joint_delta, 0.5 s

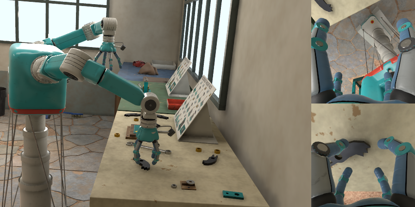R joints 66 102 -94 77 -66 64 -43, 342 -687 44, 0 0 -100, -91 -42 0, 66, tips 0 -40 123, 40 0 123, 0 40 123, -39 0 123. L joints 116 22 -67 84 -66 98 0, 350 -55 295, 0 0 -100, 0 -100 0, 126, tips 0 73 123, 73 0 123, 0 -73 123, -73 0 123. Torso joints 430. Base. Camera -127 -1811 549, 39 89 -23, 92 -38 8

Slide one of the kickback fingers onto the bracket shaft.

R497470448483522446488501i500500500m500500500r499500500 L500499499500500499500500
